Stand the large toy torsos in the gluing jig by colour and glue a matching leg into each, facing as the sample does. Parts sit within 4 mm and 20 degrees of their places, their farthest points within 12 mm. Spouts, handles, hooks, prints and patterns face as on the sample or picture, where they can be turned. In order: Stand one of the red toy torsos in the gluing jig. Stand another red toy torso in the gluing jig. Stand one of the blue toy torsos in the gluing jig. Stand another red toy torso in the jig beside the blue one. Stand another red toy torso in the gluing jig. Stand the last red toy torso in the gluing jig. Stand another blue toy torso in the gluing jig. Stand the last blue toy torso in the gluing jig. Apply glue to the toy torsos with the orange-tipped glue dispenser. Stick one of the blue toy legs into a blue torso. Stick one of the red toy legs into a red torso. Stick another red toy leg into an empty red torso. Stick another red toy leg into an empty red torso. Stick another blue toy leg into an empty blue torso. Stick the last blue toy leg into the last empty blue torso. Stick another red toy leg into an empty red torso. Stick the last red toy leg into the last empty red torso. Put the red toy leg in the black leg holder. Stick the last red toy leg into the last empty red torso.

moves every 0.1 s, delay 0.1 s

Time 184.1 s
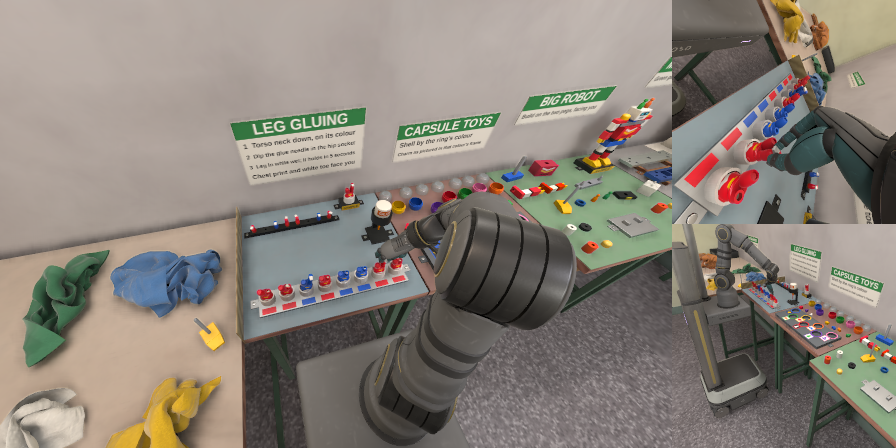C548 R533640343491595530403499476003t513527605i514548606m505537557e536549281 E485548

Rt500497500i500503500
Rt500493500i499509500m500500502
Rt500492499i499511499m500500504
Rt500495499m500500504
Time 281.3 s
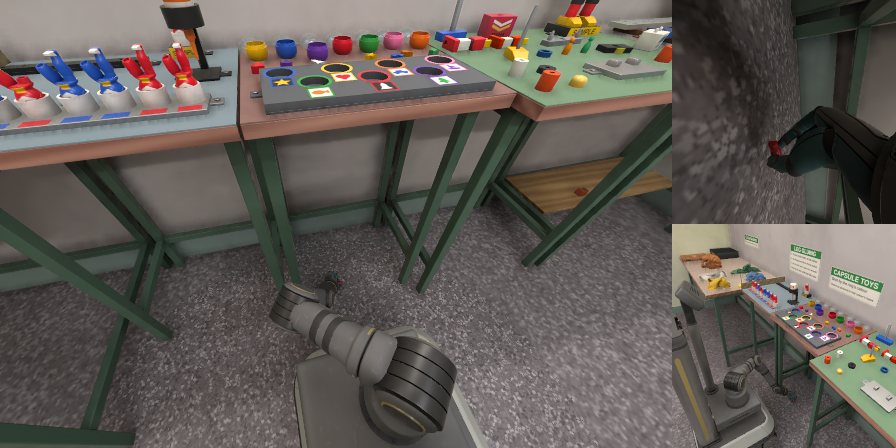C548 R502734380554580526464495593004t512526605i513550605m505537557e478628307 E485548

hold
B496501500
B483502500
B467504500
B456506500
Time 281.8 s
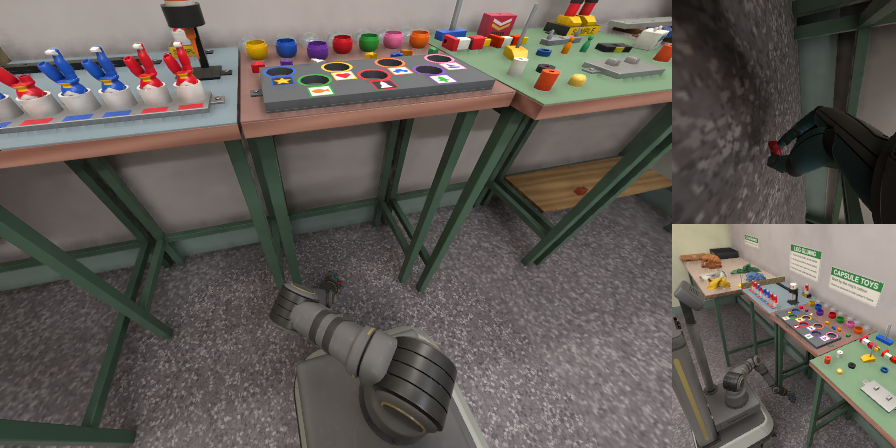C547 R506737383555580525464495593004t512526605i513550605m505537557e481631310 E485548

B452507500
B457507500
B469505500
Rt500505499 B485502500
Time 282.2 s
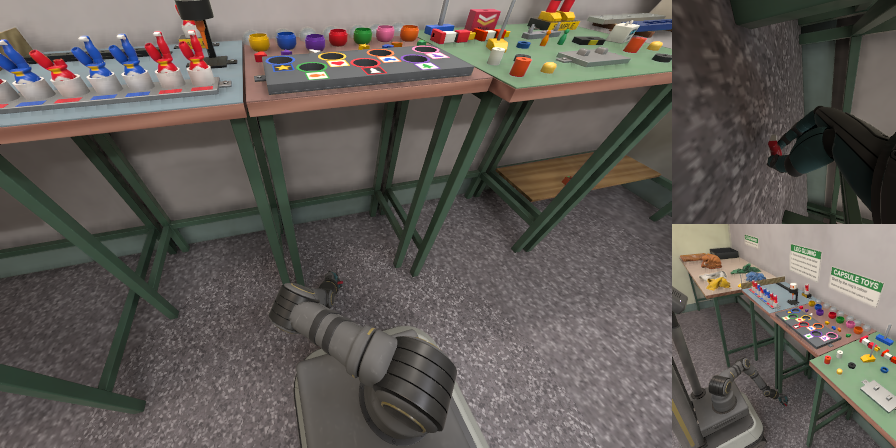C548 R499732374555580525465494594004t512526605i513550605m505537557e474627301 E485548

hold
hold
hold
hold
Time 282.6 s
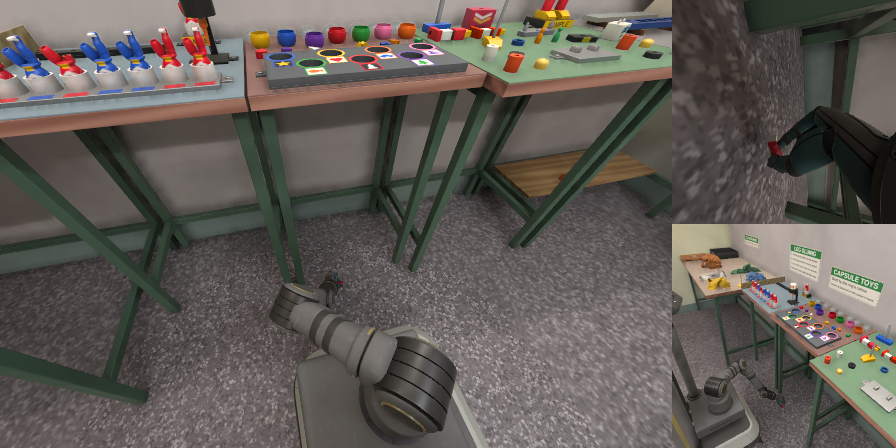C548 R503735380555580525465495594005t511526605i513549605m505537557e478629306 E485548

R497494499
R493488499
R486475497
R480462496
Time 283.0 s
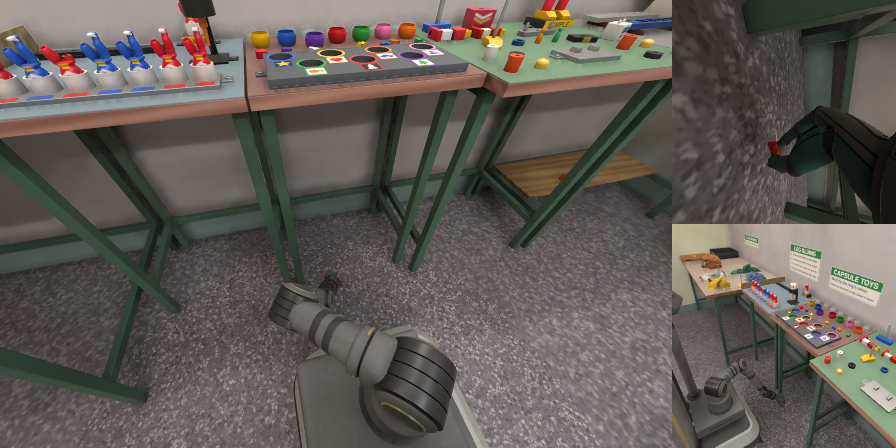C548 R503733379555580525465495594005t511526605i513549605m505537557e478628306 E485548

R473449495e483455482
R470441494
R468436492
R469434492
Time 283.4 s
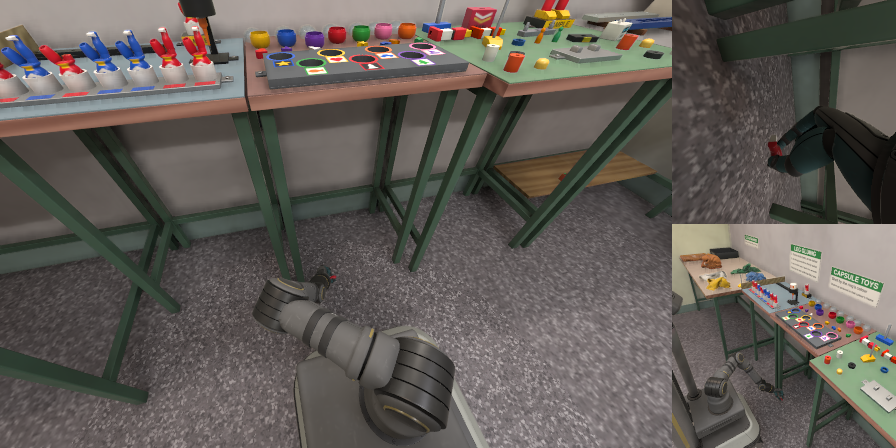C548 R495719378555580525465494593005t511526605i513549605m505537557e473615302 E485548

R471433491
R474434491t501507498i501495499
R477434490i501494499m500500499
R480434489t501508498i501493498
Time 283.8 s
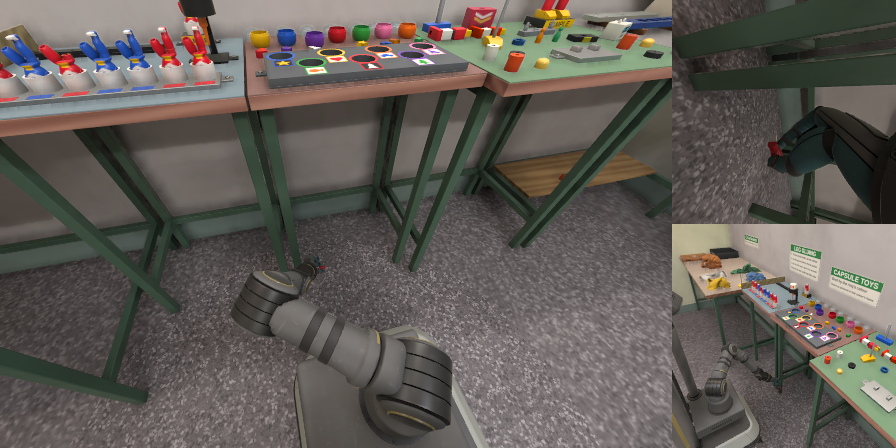C548 R484695375554580525465494593004t511527605i513550606m505537557e473591293 E485548

R483433488m500501498
R487433488
R491433488499501502500t501507498
R494433487497501505500
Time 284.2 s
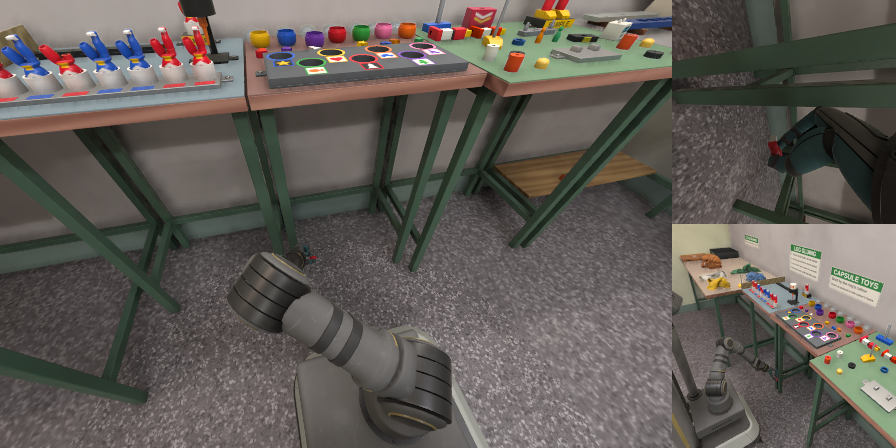C548 R479676372554580525465494594004t511527605i513549606m505537556e479576290 E485548

R498433486495502510500
R502432486494502514500
R505432486493502516500
R508432486493503517500
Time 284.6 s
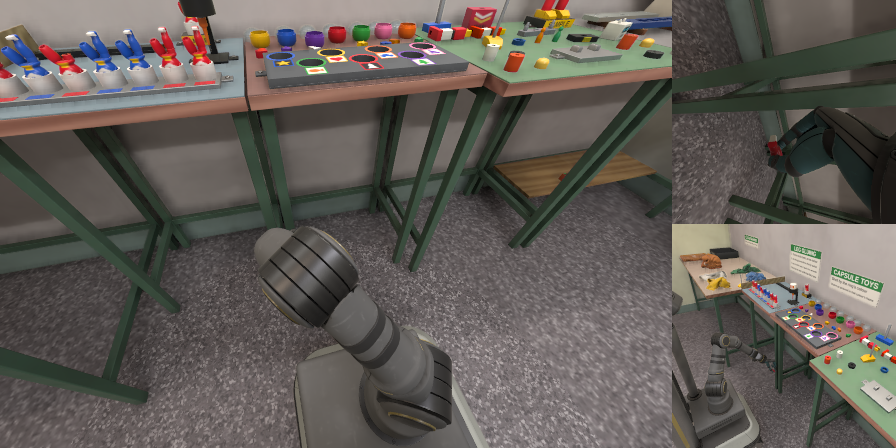C548 R477655367547586521467495594005t511527604i513549606m505538555e495559286 E485548

R511432485493503518500
R514432484493503518500
R516433484492502518500
R517436484492502518500
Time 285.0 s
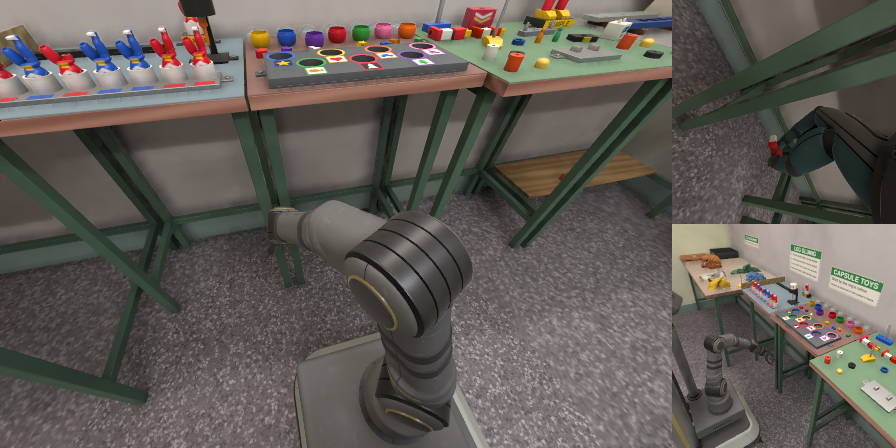C548 R480633362530595513471496596005t511527604i513549606m505538555e518549279 E485548

R516443486492502518500
R515452488493503517500
R511464491494502515500
R508476494495502512500t501506498i501495498e525503494
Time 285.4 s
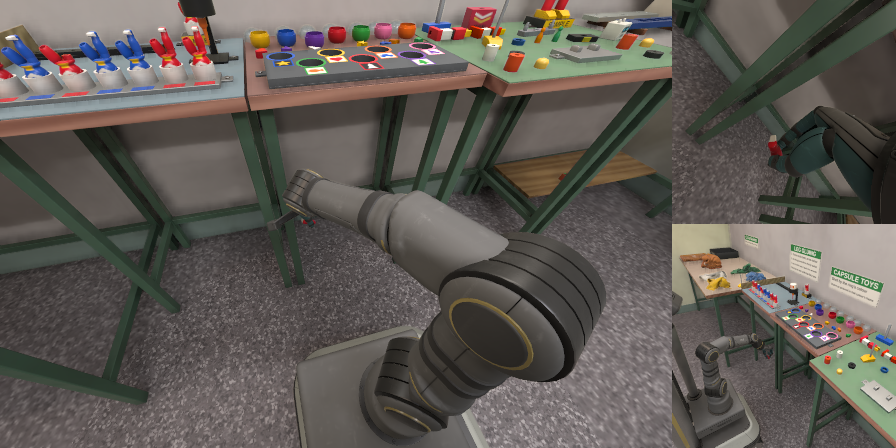C548 R484613357508600504474498597005t511527604i513549606m505538555e539547271 E485548

R505487497t501505499i501496499
Rm500499501
R501498500499500501500
hold
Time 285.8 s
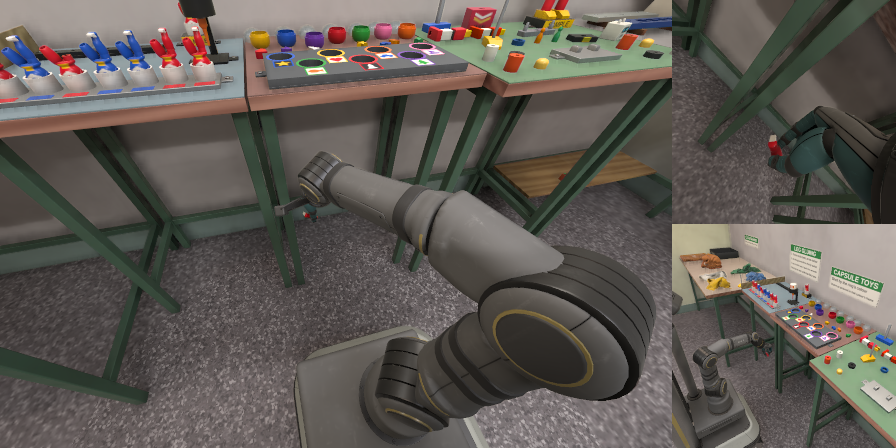C548 R486608355500600500475500597005t511527604i514550606m505537556e543548270 E485548

hold
hold
R500499500
R500497500e500497500
R500493500e500493500
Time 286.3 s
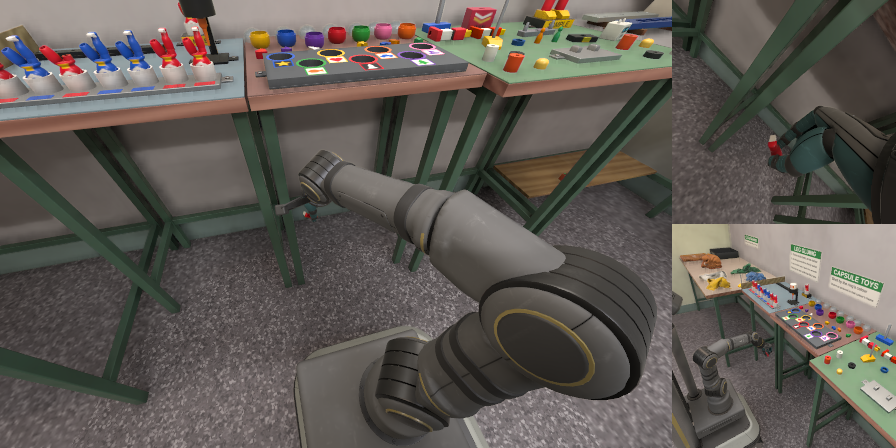C548 R486608355500600500475500597004t511527605i514550606m505537556e543548270 E485548

R500489501e500488500
R500485501e500484501
R500481501e500480500
R500476500e500476500
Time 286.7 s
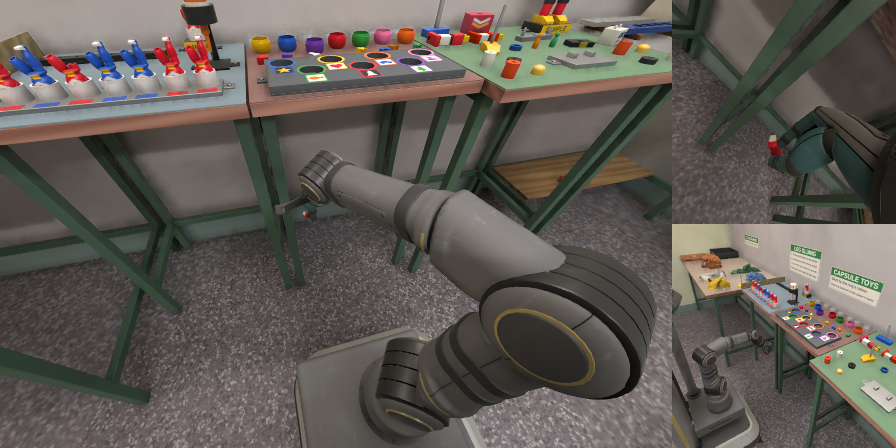C548 R484609356500600500475500597004t511527605i514550606m505537556e542550271 E485548

R500472500e500473500
R500469500e501472500
R500467501e501472500
R500467501e501472500
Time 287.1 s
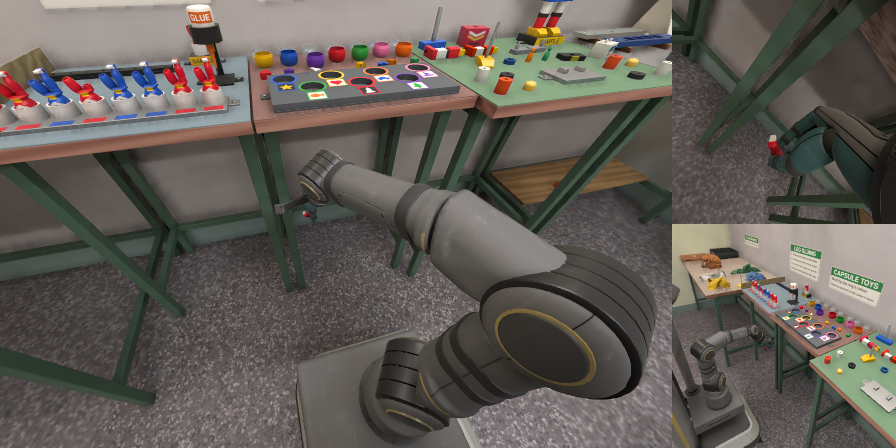C548 R486605355500600500475500597004t511527605i514550606m505537556e544547270 E485548

R501468500e500472499
R501471500e500472499
R501472500e500472500
R500472501e500472500
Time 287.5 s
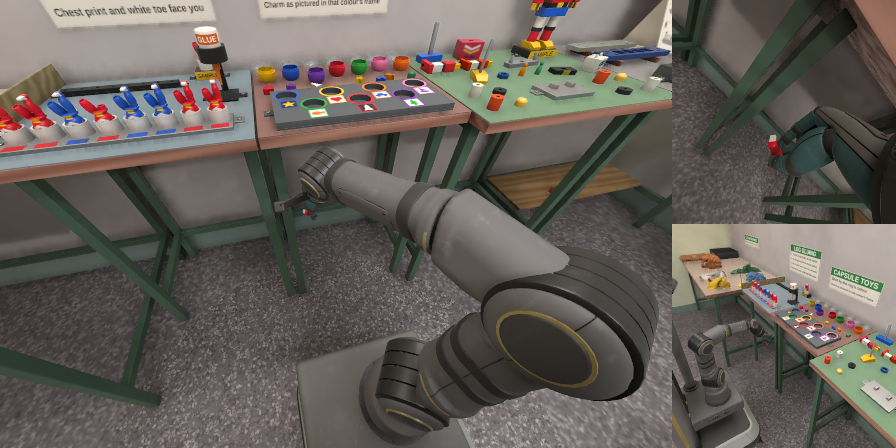C547 R486601356500600500474500597004t511527605i514550606m505537556e545543271 E485548

R500473501e500472500
R500472501e500472500
R500473500e500472500
R500472500e500472500
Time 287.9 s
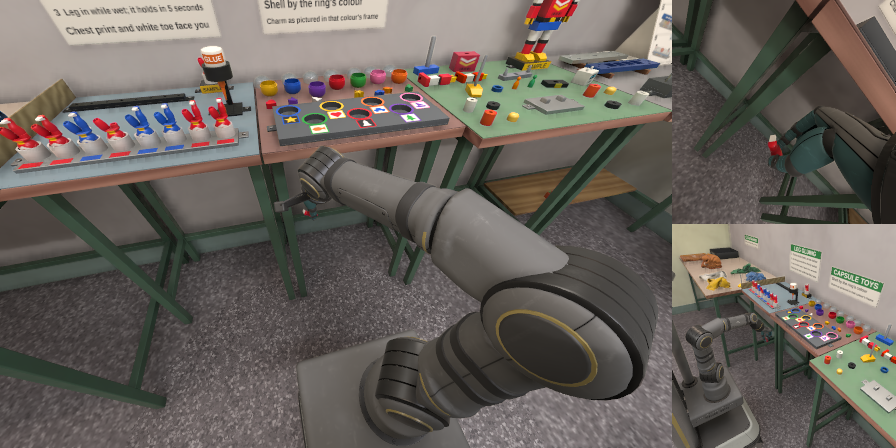C548 R482606355500600500476500597004t511527605i514550606m505537556e539549270 E485548

R500473500e500472500
R500473501t502505499m500500501e500472500
R500472501e500472500
R500472501e500472500
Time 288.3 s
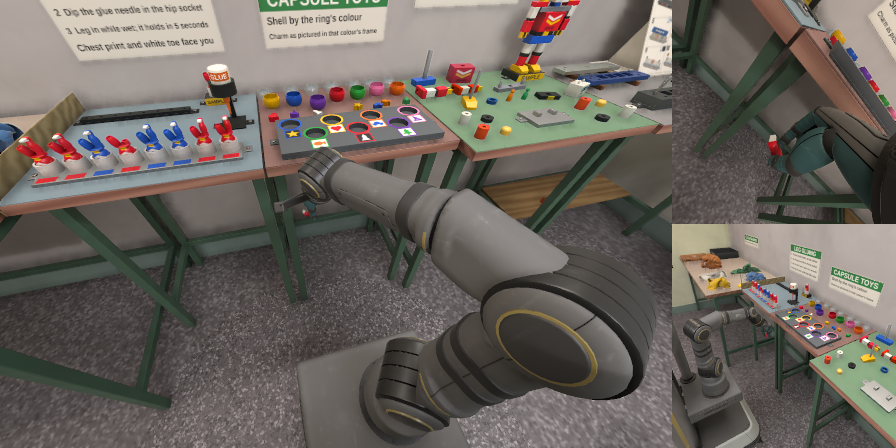C548 R479607352500600500477500597004t512527605i514550606m505537557e536549266 E485548

R501472500e500472500
R501472500e500472500
R501471500e500472500
R500471501e500472500
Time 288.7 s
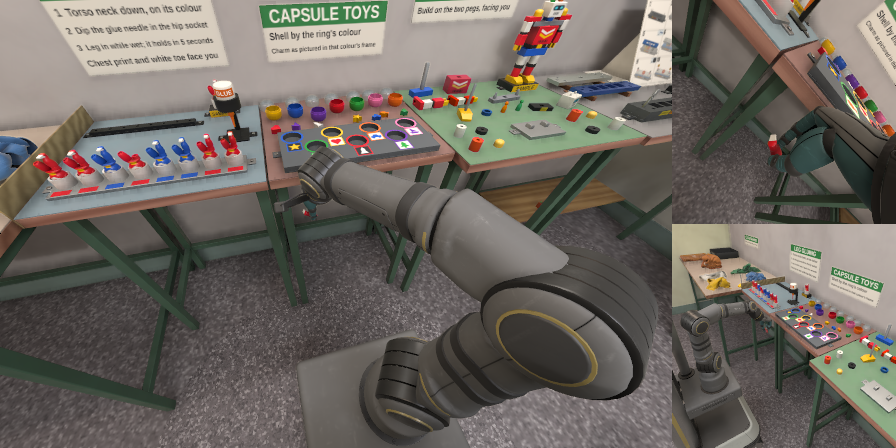C548 R487605355500600500475500597004t512527605i514550606m505537557e546548270 E485548

R500472501e500472500
R500473501e500472500
R500472500e500472500
R500472500e500472500
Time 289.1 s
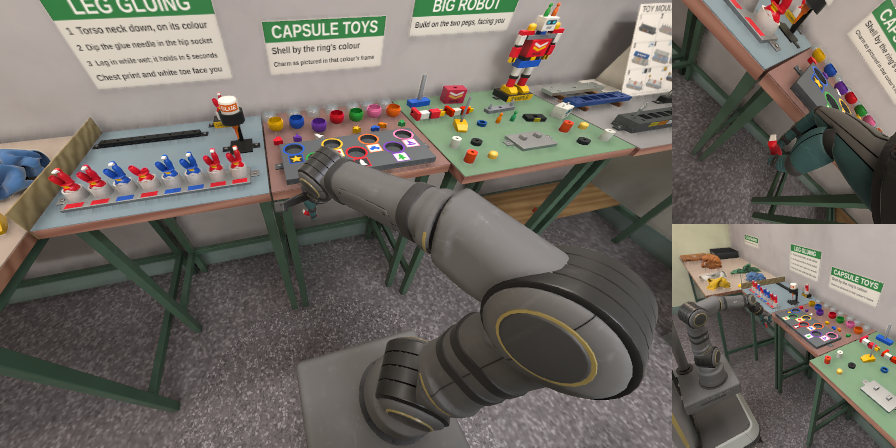C548 R488605352500600500475500597004t512527605i514550606m505537557e546548267 E485548

R500471500e500472500
R501472501e500472500
R501472501e500472500
R501472501e500472500
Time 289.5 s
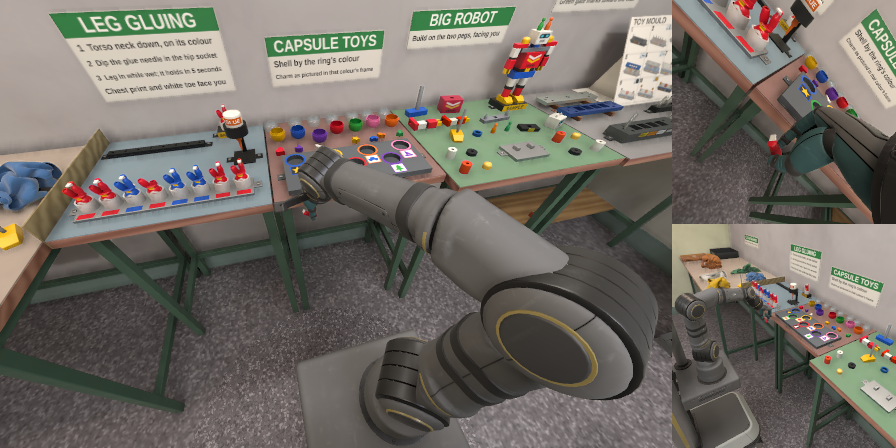C548 R485606355500600500475500597004t512527605i514550606m505537557e544549270 E485548

R500472500e500472500
R500472500e500472500
R500473500e500472500
R500472501e500472500
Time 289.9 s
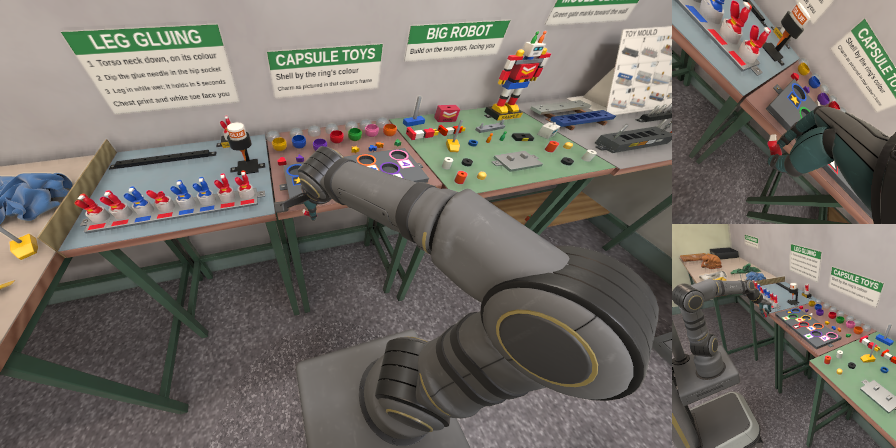C548 R485609350500600500475500597004t512527605i514550606m505537557e544552266 E485548

R500472501e500472500
R500471501e500472500
R500472501e500472500
R501472501e500472500
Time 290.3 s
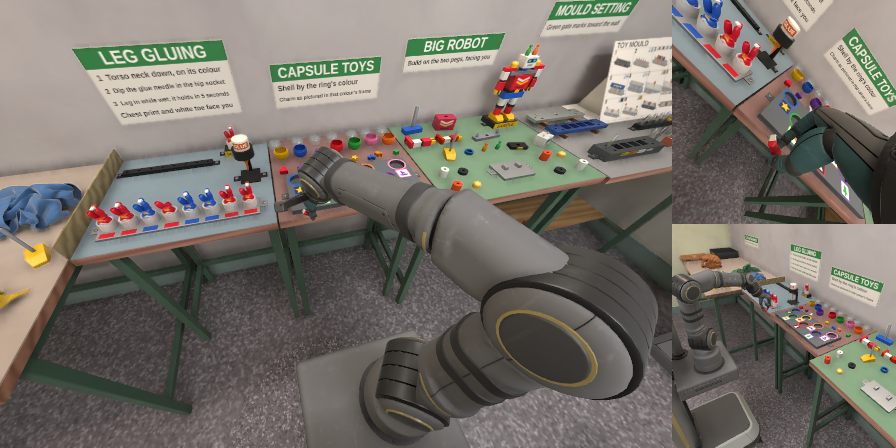C549 R488606356500600500475500597004t512527605i514550606m505537557e547549272 E485548

R501472501e500472500
R501474500e500472500
R500476500e499472500
R500480500e499474500
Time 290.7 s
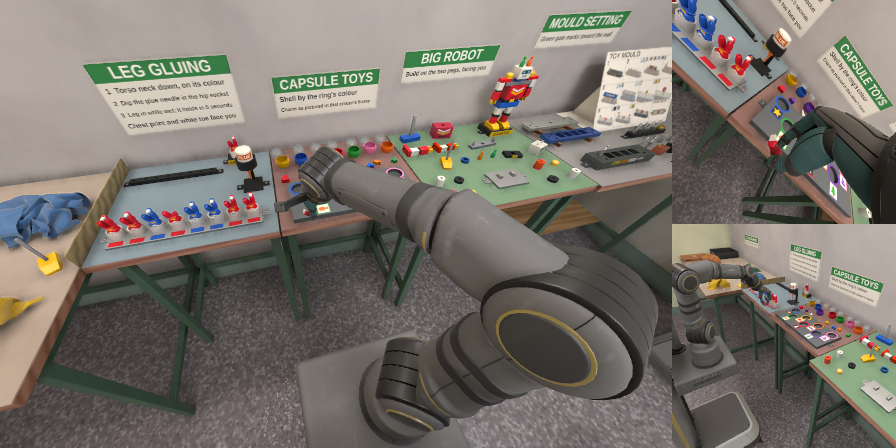C548 R487606356500600500475500597004t512527605i514550606m505537557e545549271 E485548

R500485501e499480500
R500489501e499486500
hold
hold
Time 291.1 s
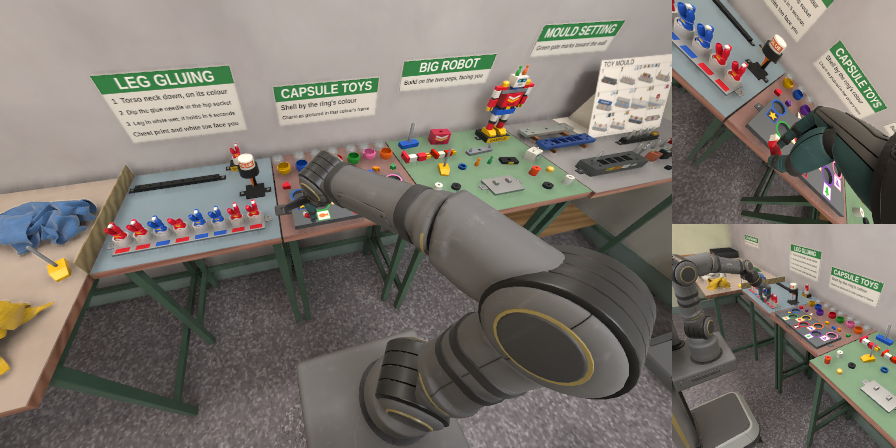C548 R486607354500600500476500597004t512527605i514550606m505537557e543547268 E485548

hold
hold
B501501500
B503505500
B508513500
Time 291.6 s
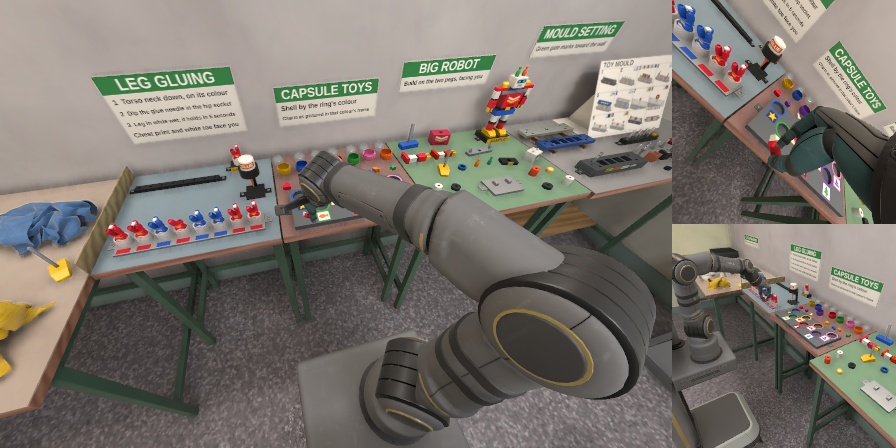C548 R486608354500600500476500597004t512527605i514550606m505537557e543547269 E485548

B513521500
B517528500
B521534500
B525540500
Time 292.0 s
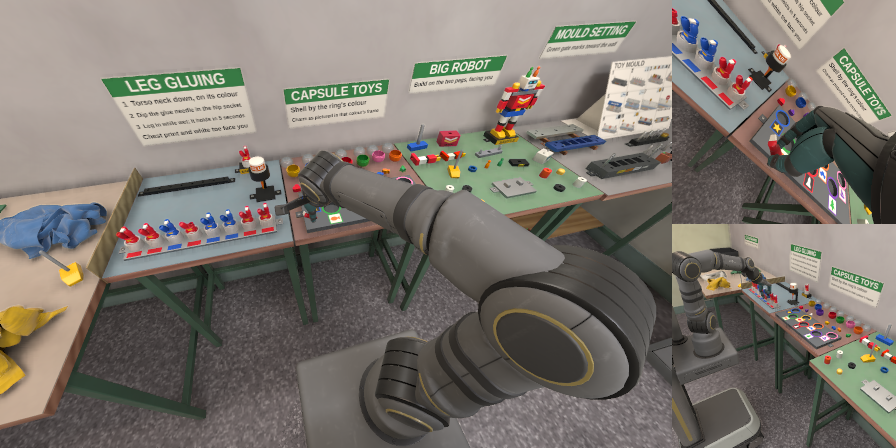C548 R484609356500600500477500597004t512527605i514550606m505537557e542549269 E485548

B528545500
B531550500
B534554500
B535557500
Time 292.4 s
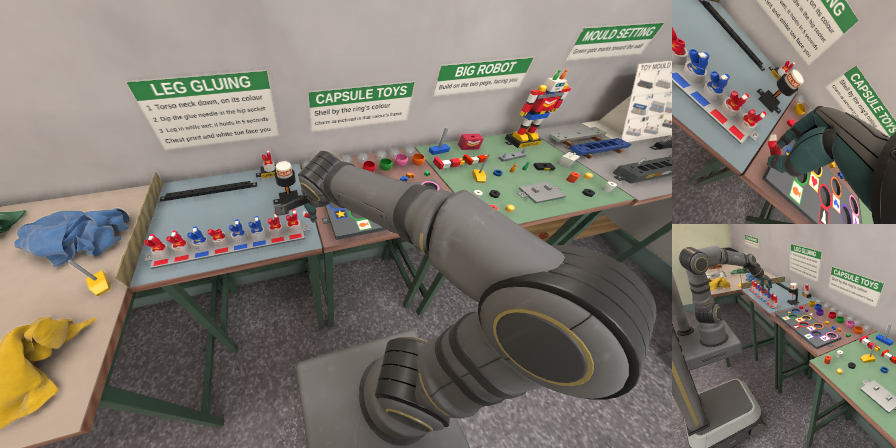C548 R479605356500600500474500597004t512527605i514550606m505537557e538545272 E485548

B536559500
B537560499
B537560499
B537558500
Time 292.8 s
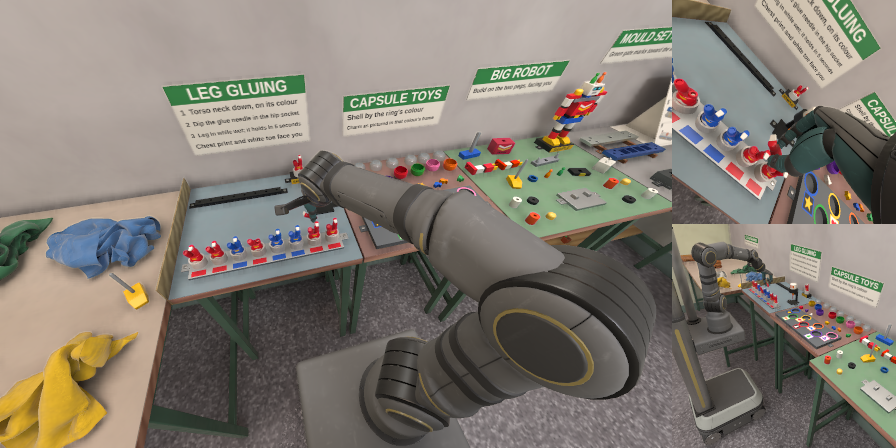C548 R479609359500600500475500597004t512527605i514550606m505537557e541549273 E485548

B535556500
B533554500
B531550500
B528545500
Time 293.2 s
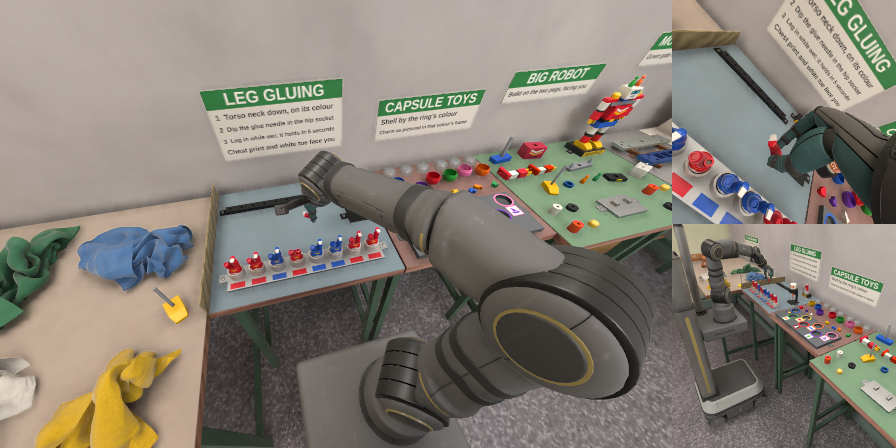C548 R482608356500600500475500597004t512527605i514550606m505537557e542548270 E485548

B525540500
R502499500 B521534500
B516527500
B512519500
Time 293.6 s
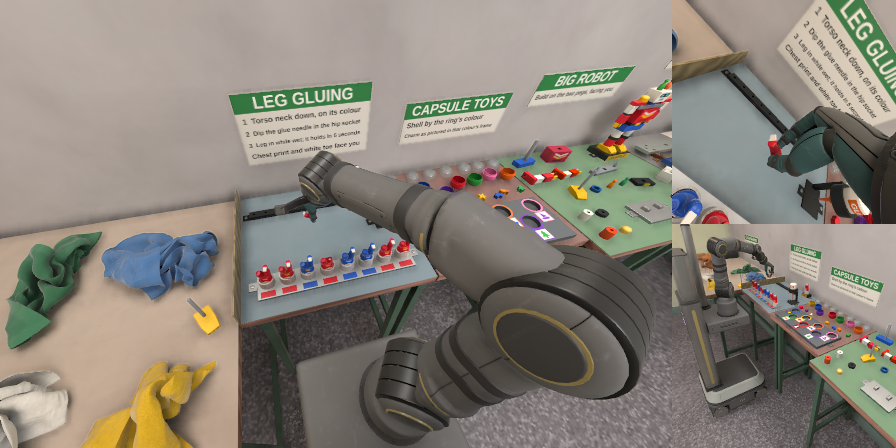C548 R485607352500600500475500597004t512527605i514550606m505537557e544547267 E485548

B508512500
hold
hold
hold
